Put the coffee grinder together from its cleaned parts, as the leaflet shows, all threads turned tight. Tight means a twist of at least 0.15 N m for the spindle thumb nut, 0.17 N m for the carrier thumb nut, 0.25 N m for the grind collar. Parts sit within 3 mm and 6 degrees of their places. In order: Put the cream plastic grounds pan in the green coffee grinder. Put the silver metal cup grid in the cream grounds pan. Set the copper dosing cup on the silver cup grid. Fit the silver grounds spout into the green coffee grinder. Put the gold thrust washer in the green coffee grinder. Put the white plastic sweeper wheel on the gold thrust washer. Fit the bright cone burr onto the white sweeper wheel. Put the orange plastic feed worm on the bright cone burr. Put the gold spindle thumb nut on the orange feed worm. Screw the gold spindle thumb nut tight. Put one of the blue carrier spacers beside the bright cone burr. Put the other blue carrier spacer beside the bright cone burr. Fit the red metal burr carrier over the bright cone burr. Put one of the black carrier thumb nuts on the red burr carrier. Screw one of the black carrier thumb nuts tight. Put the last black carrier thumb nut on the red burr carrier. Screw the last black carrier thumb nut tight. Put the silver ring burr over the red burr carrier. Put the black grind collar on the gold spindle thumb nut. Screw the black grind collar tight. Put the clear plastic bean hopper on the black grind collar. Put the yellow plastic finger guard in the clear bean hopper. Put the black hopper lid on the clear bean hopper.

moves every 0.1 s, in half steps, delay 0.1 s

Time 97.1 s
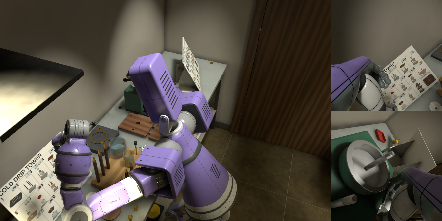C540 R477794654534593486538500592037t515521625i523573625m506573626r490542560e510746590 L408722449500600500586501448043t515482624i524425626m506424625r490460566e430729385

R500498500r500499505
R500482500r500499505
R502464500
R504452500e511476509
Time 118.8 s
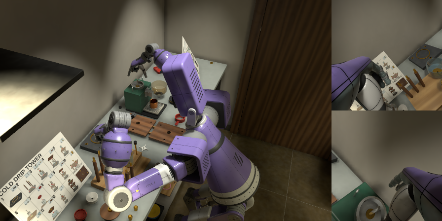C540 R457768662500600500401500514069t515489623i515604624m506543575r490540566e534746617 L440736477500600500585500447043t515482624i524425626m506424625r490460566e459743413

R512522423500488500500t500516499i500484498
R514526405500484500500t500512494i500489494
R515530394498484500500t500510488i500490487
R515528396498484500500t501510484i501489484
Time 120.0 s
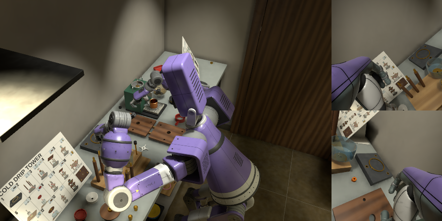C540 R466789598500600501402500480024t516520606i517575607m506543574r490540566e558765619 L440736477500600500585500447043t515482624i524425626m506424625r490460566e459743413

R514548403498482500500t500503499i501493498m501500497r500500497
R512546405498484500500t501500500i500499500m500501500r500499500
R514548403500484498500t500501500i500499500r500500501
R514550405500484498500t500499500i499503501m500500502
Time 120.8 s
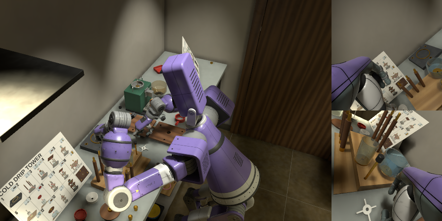C540 R471814560500600500409500459022t516521606i517572608m507543574r490540566e554782610 L440736477500600500585500447043t515482624i524425626m506424625r490460566e459743413

R501574492500498502500
R502550498
R502526500500500500500
R500508500
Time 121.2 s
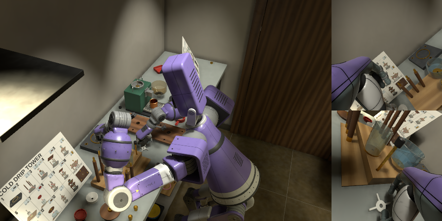C540 R472826559500600500409500458022t516521606i517572608m507543574r490540566e557786608 L440736477500600500585500447043t515482624i524425626m506424625r490460566e459743413

hold
hold
R498512502
R496524502
R498526500
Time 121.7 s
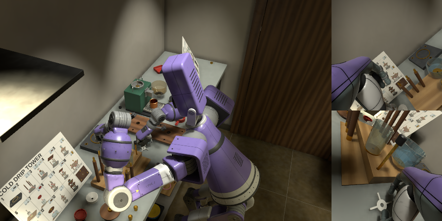C540 R471828559500600500409500459022t516521606i517572608m507543574r490540566e557787607 L440736477500600500585500447043t515482624i524425626m506424625r490460566e459743413

R498522500
R500520500
R500518500
R500512500
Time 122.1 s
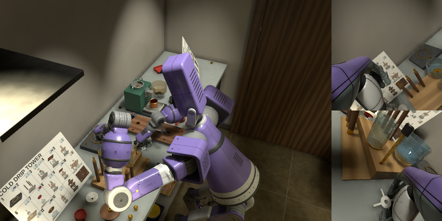C540 R471833559500600500409500459022t516521606i517572608m507543574r490540566e558789606 L440736477500600500585500447043t515482624i524425626m506424625r490460566e459743413

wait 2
Rt500502500i500498500
Rt501505500i501495500
hold
Ri500495500
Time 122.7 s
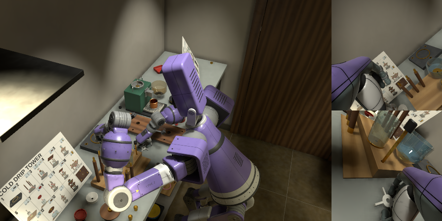C540 R471833559500600500409500459017t517524606i517569607m507543574r490540566e558789606 L440736477500600500585500447043t515482624i524425626m506424625r490460566e459743413

Ri500496501
Rt500502501i500496501
R500500500i500496501
Rt500499500i500499500
Rt500502498i500498498m500500498r500500498
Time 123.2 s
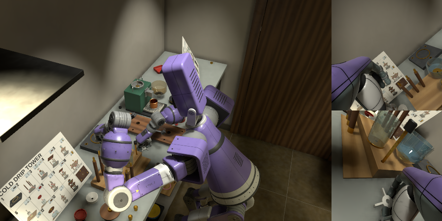C540 R471833559500600500409500459012t517526607i517565608m507543574r490540566e558789606 L440736477500600500585500447043t515482624i524425626m506424625r490460566e459743413

Rt500505497i501496497m500500497r500500497
Ri501495498m500500497
Rm500500497r500500497
Rt500501500i500496500m500500497r500500497
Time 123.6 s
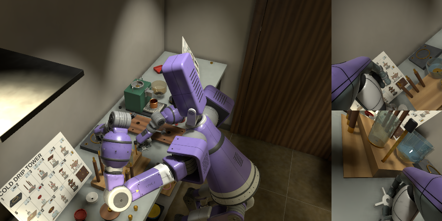C540 R471834559500600500409500459011t517528606i518564607m507543571r490540564e558789606 L440736477500600500585500447043t515482624i524425626m506424625r490460566e459743413

Ri500497500m500500497
Rm500500497r500500497
Rr500501498
Rm500501498
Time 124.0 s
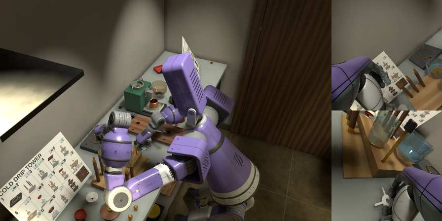C540 R471833559500600500409500459011t517528606i518564608m507543568r490541560e558789606 L440736477500600500585500447043t515482624i524425626m506424625r490460566e459743413

hold
hold
hold
R500492500
R500480500
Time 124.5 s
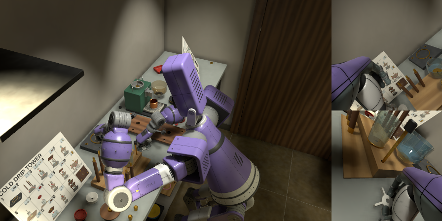C540 R471833559500600500409500459012t517528606i517565608m507544566r490541559e558788606 L440736477500600500585500447043t515482624i524425626m506424625r490460566e459743413

R500470500e493484511
R500460500
R500436500
R500414504
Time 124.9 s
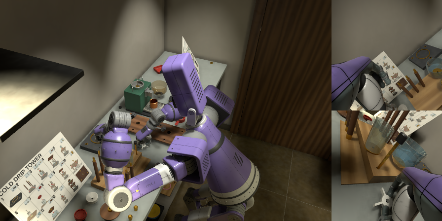C540 R471821559500600500409500459012t517528606i517565608m507544566r490541559e556785609 L440736477500600500585500447043t515482624i524425626m506424625r490460566e459743413

R498402518500508500500i501496498
R495402535500518500500t500502499
R492418553500528498500t500503499i501495498m500500499r500501499
R490428569500534498500t500502499m500500498r500501498
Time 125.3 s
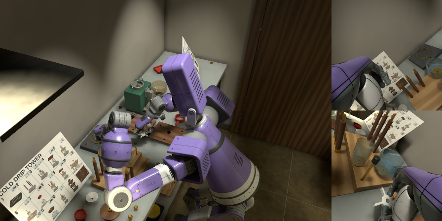C540 R470801568500600500404500474011t517528606i518564608m507544566r490542559e553777613 L440736477500600500585500447043t515482624i524425626m506424625r490460566e459743413

R490438573500536500500t500502499
R490438575500538500500t500501499i500497499
R490438575500538500500m500500501r500500501
R490438573500538500500
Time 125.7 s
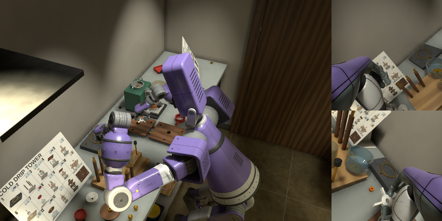C540 R468787585500600499400500502011t518528606i517565608m507544565r490542558e553770617 L440736477500600500585500447043t515482624i524425626m506424625r490460566e459743413

R490438573502538500500m500500502
R490440575502536498500
R490444573500536498500i501496498r500499501
R490448575500536500500
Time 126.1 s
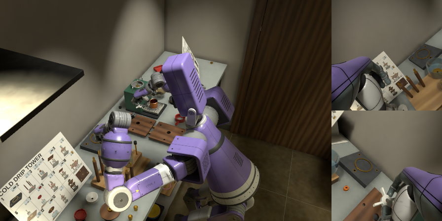C540 R466776599501600499404501526011t518528606i517565608m507544566r490542559e550764618 L440736477500600500585500447043t515482624i524425626m506424625r490460566e459743413

R489456579502536502500
R489464581502538500500
R489474583502538500500t500502499m500500499r500501499
R487482585502538500500i501495498
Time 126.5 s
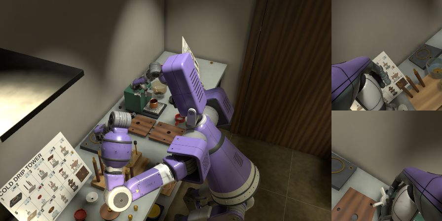C540 R464768617500600499415500552011t518528606i518564608m507544566r490542559e547759619 L440736477500600500585500447043t515482624i524425626m506424625r490460566e459743413

R487492589502538500500t500503499m500500498r500501498e488482501
R488500591502536500500t500504498i501494497m500500498r500501498
R488506595502536500500i501493497m500500498
R488512593502536500500
